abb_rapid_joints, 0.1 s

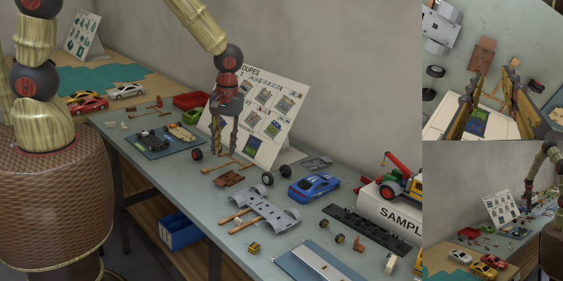R joints 34 14 30 97 1 41 -67, 473 -294 101, -1 2 -100, -53 85 2, 34. Torso joints 189. Base. Camera -158 -1096 647, 52 72 -46, 81 -58 1
MoveAbsJ [34.0,13.7,29.6,96.9,1.0,40.7,-67.0], vmax, fine, tool0;
g_MoveTo 34.0;
Set_torso [188.6];
Set_base [0.0,0.0,0.0];

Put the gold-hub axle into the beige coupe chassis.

MoveAbsJ [38.6,19.4,27.6,89.9,0.2,43.1,-81.9], vmax, fine, tool0;
Set_base [0.1,0.0,0.0];
